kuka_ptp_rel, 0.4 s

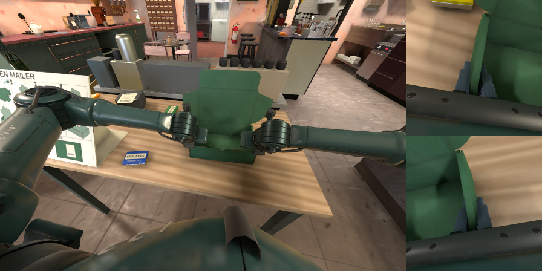R joints 87 35 -99 116 -134 75 -94, 502 -93 26, 60 5 -80, 6 -100 -1, 11. L joints 89 39 -101 120 -133 80 -89, 487 128 25, 59 4 -80, 6 -100 -1, 14. Torso joints 257. Base. Head 11 43. Camera 107 16 411, 72 15 -68, 20 -98 0

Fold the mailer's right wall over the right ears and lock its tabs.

R: PTP_REL {A1 0.12, A2 -0.11, A3 -0.09, A4 0.14, A5 -0.09, A6 0.29, A7 0.09}
R: GRIP(20.7)
L: PTP_REL {A1 0.08, A2 0.02, A3 0.05, A4 0.07, A5 0.09, A6 0.07, A7 -0.01}
L: GRIP(13.7)
